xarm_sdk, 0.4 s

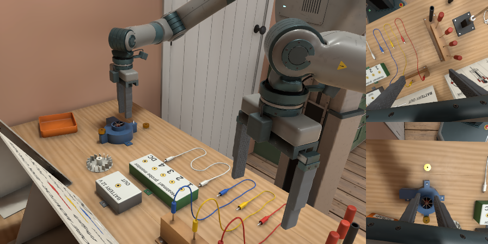R 618 -252 894, 0 0 -100, -14 99 1, 40. L 579 428 1036, 0 0 -100, 0 100 0, 128. Base. Camera 915 746 1396, -42 -78 -46, -89 45 5
right.set_servo_cartesian([617.6, -252.2, 894.3, 179.7, -0.2, -171.9])
right.set_gripper_position(266)
left.set_servo_cartesian([579.4, 428.0, 1036.0, -179.9, -0.2, -180.0])
left.set_gripper_position(850)
base.move(0.0, 0.0, 0.0)

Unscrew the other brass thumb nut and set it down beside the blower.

right.set_servo_cartesian([707.2, -227.5, 880.6, 179.9, -0.1, -214.4])
left.set_servo_cartesian([578.8, 428.1, 1036.2, -179.9, -0.1, -180.0])
